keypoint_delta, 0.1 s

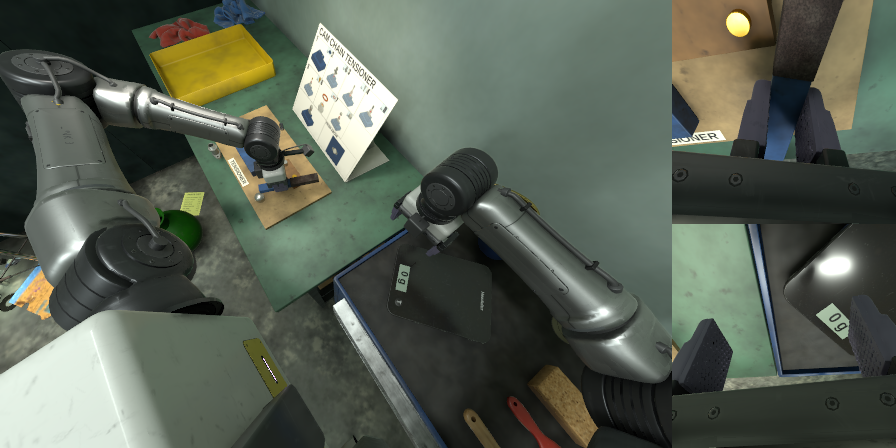R 170 437 179, 0 100 0, 63 0 -78, 94. L -166 562 379, 0 100 0, 23 0 -97, 23. Base. Camera 638, 0 92 40, 100 0 0

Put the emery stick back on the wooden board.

R500500500 L529517471494500508506500492 B500500500
